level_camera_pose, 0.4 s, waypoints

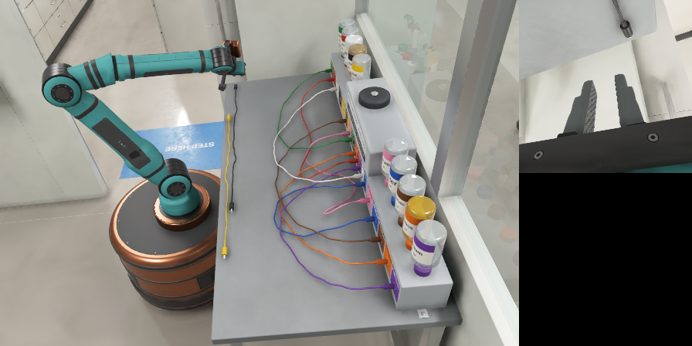R -197 920 1617, 16 68 71, -98 1 21, 22. Camera 1031, -8 68 73, 99 11 0
R451730654516568571402501521022

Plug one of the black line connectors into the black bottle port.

R444744659499568573400500499022
